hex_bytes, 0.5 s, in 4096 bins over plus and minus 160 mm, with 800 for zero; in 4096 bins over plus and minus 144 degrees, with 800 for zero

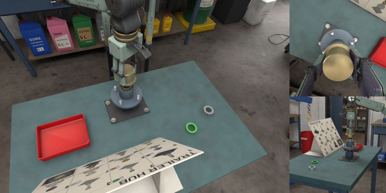R -31 428 400, 0 100 0, -67 0 -74, 49. Base. Camera 642, 6 81 58, 100 -7 0

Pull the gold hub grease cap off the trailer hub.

C408DA92F804802838AE1800800800
